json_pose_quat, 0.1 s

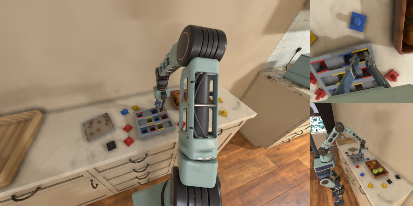R 534 -102 48, 0 0 -100, 0 -100 0, 19. Base. Camera -1 110 637, 70 -22 -68, -30 -95 0
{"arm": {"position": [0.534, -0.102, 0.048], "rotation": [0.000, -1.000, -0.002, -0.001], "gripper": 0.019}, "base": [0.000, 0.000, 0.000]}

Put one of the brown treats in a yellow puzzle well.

{"arm": {"rotation": [0.000, -1.000, -0.001, -0.002], "gripper": 0.029}}
